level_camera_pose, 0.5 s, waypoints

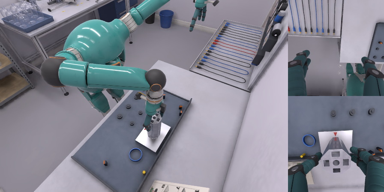R 29 590 372, 1 100 0, 54 0 84, 70, tips 0 -44 145, 12 43 147, -12 43 147. L 287 427 905, 0 100 0, -55 0 -83, 126, tips 0 75 145, 12 -74 147, -12 -74 147. Base. Camera 728, -2 76 65, 100 2 0
R507648343501600500554500584070t500500500i500500500m500500500 L572607476500600500445500417126t500500500i500500500m500500500 B500500500

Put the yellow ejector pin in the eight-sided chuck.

R507644343501600500553500585056t500509500i500492500m500492500
